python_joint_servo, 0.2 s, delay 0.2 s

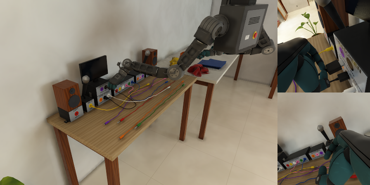R joints -33 46 -12 134 67 -14 27, 345 -98 248, 8 89 -44, 99 -2 15, 9, tips 18 30 106, 18 64 108, 7 43 75, -10 40 66. L joints 18 21 18 71 -27 -75 93, 519 656 118, 28 17 -95, 29 -95 -8, 0, tips 18 -37 107, 19 -53 109, 7 -44 67, -10 -42 59. Torso joints 491. Base. Camera -558 1273 726, 69 -56 -46, -64 -77 -1
right.servo_j([-0.569, 0.808, -0.215, 2.340, 1.167, -0.251, 0.466])
right.gripper.move(0.009)
right.move_thumb(0.018, 0.030, 0.106)
right.move_index(0.018, 0.064, 0.108)
right.move_middle(0.007, 0.043, 0.075)
right.move_ring(-0.010, 0.040, 0.066)
left.servo_j([0.312, 0.374, 0.310, 1.233, -0.475, -1.305, 1.630])
left.gripper.move(0.000)
left.move_thumb(0.018, -0.037, 0.107)
left.move_index(0.019, -0.053, 0.109)
left.move_middle(0.007, -0.044, 0.067)
left.move_ring(-0.010, -0.042, 0.059)
torso.move(0.491)
base.move(0.000, 0.000, 0.000)

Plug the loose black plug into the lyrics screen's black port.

right.servo_j([-0.569, 0.807, -0.215, 2.340, 1.166, -0.253, 0.466])
right.move_index(0.017, 0.064, 0.108)
left.servo_j([0.386, 0.389, 0.270, 1.131, -0.486, -1.328, 1.579])
left.gripper.move(0.001)
left.move_thumb(0.018, -0.041, 0.105)
left.move_index(0.020, -0.049, 0.107)
left.move_middle(0.007, -0.044, 0.066)
left.move_ring(-0.010, -0.042, 0.058)
